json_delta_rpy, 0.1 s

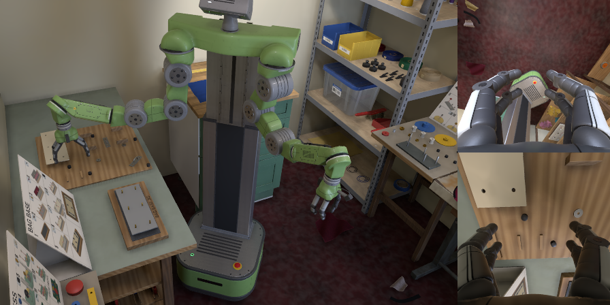R 272 -642 905, 0 1 -100, -65 76 1, 118, tips 18 -67 146, 18 67 147, -18 67 147, -18 -67 146. L 326 471 945, 0 0 -100, 85 -52 0, 40, tips 18 28 147, 18 -28 146, -18 -28 146, -18 28 146. Base. Camera 1493 362 2031, -78 -18 -60, -26 97 4

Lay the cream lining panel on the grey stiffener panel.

{"right": {"position": {"x": -10.5, "y": -21.1, "z": -0.2}, "grip": 0.93}, "left": {"grip": 0.32}}
